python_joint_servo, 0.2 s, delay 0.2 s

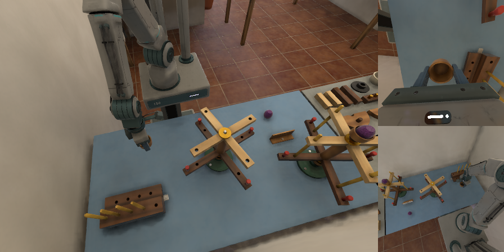R joints 36 20 16 130 -11 31 -111, 408 -141 185, 1 -1 -100, 98 18 0, 56. Torso joints 550. Base. Camera 767 -11 799, -53 9 -84, 24 97 -5
arm.servo_j([0.625, 0.341, 0.279, 2.265, -0.199, 0.546, -1.938])
arm.gripper.move(0.056)
torso.move(0.550)
base.move(0.000, 0.000, 0.000)

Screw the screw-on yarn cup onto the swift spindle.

arm.servo_j([0.552, 0.228, 0.434, 2.251, -0.156, 0.684, -2.062])
arm.gripper.move(0.046)
